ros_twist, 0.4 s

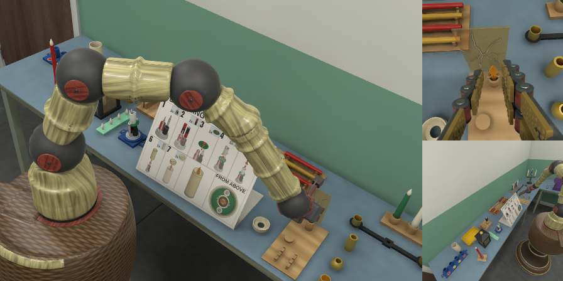R 378 -623 130, 67 -21 -72, -30 -95 0, 26. Base. Camera -626 -565 1183, 73 21 -66, 35 -93 9

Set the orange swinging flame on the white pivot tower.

twist: {linear: {x: -0.001, y: -0.007, z: -0.015}, angular: {x: 0.00, y: -0.02, z: 0.06}}
gripper: {position: 0.026}
cmd_vel: {linear: {x: 0.000, y: 0.000}, angular: {z: 0.000}}
